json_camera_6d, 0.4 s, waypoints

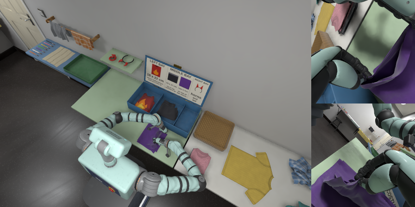R -3 314 1356, -38 32 87, -77 -62 -10, 0, tips 9 41 101, 18 43 103, 4 50 105. L 58 230 1412, -6 28 96, -84 -53 11, 0, tips 8 -44 100, 17 -39 103, 3 -51 106. Base. Camera 1385, 1 -56 -83
{"right": {"position": [-0.003, 0.314, 1.356], "rotation": [-0.508, 0.712, -0.484, -0.775, -0.623, -0.103], "gripper": 0.000, "thumb": [0.009, 0.041, 0.101], "index": [0.018, 0.043, 0.103], "middle": [0.004, 0.050, 0.105]}, "left": {"position": [0.058, 0.230, 1.412], "rotation": [-0.541, 0.797, -0.271, -0.839, -0.533, 0.106], "gripper": 0.000, "thumb": [0.008, -0.044, 0.100], "index": [0.017, -0.039, 0.103], "middle": [0.003, -0.051, 0.106]}, "base": [0.000, 0.000, 0.000]}

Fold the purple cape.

{"right": {"position": [0.006, 0.327, 1.365], "rotation": [-0.508, 0.715, -0.481, -0.769, -0.627, -0.121], "gripper": 0.000, "thumb": [0.016, 0.060, 0.089], "index": [0.016, 0.029, 0.096], "middle": [0.004, 0.039, 0.100]}, "left": {"position": [0.068, 0.241, 1.421], "rotation": [-0.542, 0.802, -0.253, -0.839, -0.536, 0.095], "gripper": 0.000, "thumb": [0.016, -0.063, 0.089], "index": [0.017, -0.027, 0.096], "middle": [0.004, -0.038, 0.100]}, "base": [0.000, 0.000, 0.000]}
